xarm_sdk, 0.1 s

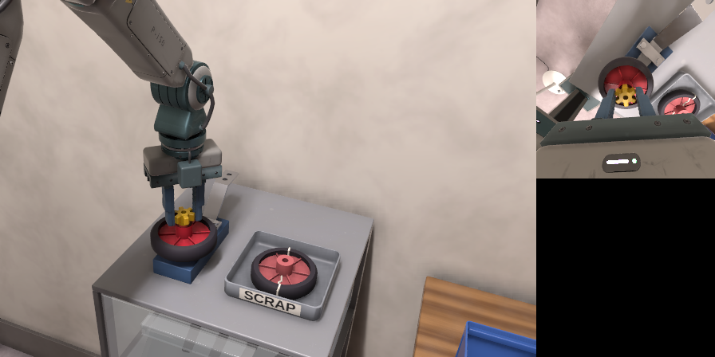R 497 73 981, 0 0 -100, 87 -49 0, 34. Camera -10 -425 1475, 72 48 -51, 59 -81 7
arm.set_servo_cartesian([497.0, 73.0, 981.4, -179.8, 0.0, 60.7])
arm.set_gripper_position(264)

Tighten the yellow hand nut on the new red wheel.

arm.set_servo_cartesian([497.1, 73.2, 982.3, -179.8, 0.0, 54.7])
arm.set_gripper_position(219)
